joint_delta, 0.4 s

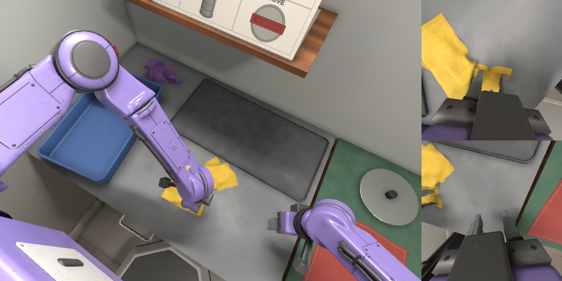R joints 98 59 53 116 -77 -60 45, 418 -210 102, 0 20 -98, 43 -88 -18, 45. L joints 97 4 41 104 -87 -49 34, 368 29 20, 6 1 -100, -99 -15 -6, 38. Torso joints 832. Base. Camera 219 -79 798, 40 22 -89, 55 -84 4

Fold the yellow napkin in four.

L496498498495497502500500 B500500500
